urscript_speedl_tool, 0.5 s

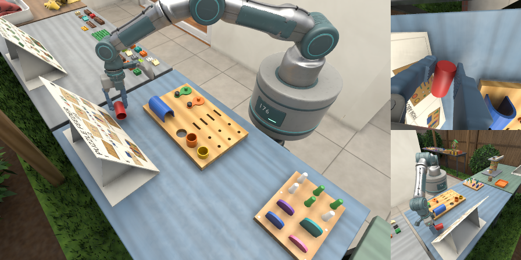R -306 685 690, 0 99 -16, 91 6 41, 40. Base. Camera 729, 1 78 63, 100 -1 0

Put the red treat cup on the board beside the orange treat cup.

speedl(in_tool([-0.113, 0.079, 0.007, -0.07, -0.02, -0.47]), a=5)
rq_move(168)
set_base([0.000, 0.000, 0.000])
